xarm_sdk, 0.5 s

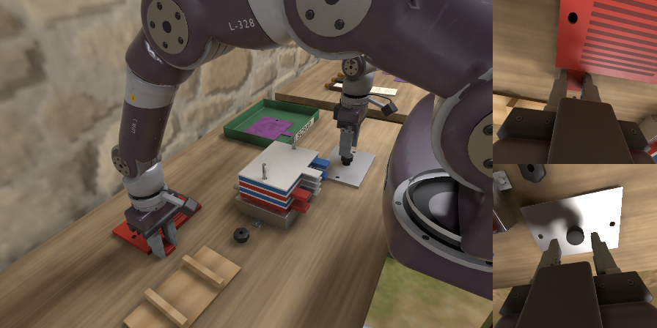R 294 -257 886, -1 0 -100, 1 -100 0, 50. L 519 225 835, -1 0 -100, 1 -100 0, 25. Base. Camera 109 478 1324, 49 -67 -56, -83 -55 -6
right.set_servo_cartesian([294.3, -256.6, 886.4, 180.0, 0.4, 0.5])
right.set_gripper_position(454)
left.set_servo_cartesian([519.2, 225.0, 834.9, -180.0, 0.5, 0.4])
left.set_gripper_position(230)
base.move(0.0, 0.0, 0.0)

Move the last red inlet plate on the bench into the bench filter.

right.set_servo_cartesian([294.2, -256.8, 886.5, 180.0, 0.4, 0.5])
left.set_servo_cartesian([520.9, 225.2, 925.5, -180.0, 0.4, 0.3])
left.set_gripper_position(10)
base.move(0.1, 0.0, 0.0)
